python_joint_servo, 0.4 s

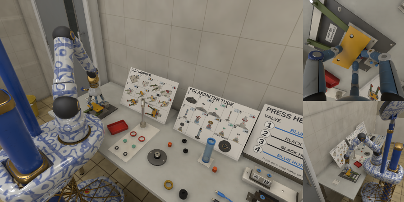R joints -50 36 -16 118 23 30 17, 370 242 873, -5 1 -100, 100 1 -5, 46, tips 0 -39 146, 20 18 144, -19 18 144. Torso joints 584. Base. Camera -227 -695 1631, 66 49 -57, 61 -79 2
arm.servo_j([-0.869, 0.632, -0.271, 2.068, 0.397, 0.525, 0.288])
arm.gripper.move(0.046)
arm.move_thumb(0.000, -0.039, 0.146)
arm.move_index(0.020, 0.018, 0.144)
arm.move_middle(-0.019, 0.018, 0.144)
torso.move(0.584)
base.move(0.000, 0.000, 0.000)

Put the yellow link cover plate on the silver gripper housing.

arm.servo_j([-0.861, 0.645, -0.261, 2.069, 0.404, 0.508, 0.280])
arm.gripper.move(0.031)
arm.move_thumb(0.000, -0.024, 0.142)
arm.move_index(0.017, 0.010, 0.142)
arm.move_middle(-0.016, 0.009, 0.141)
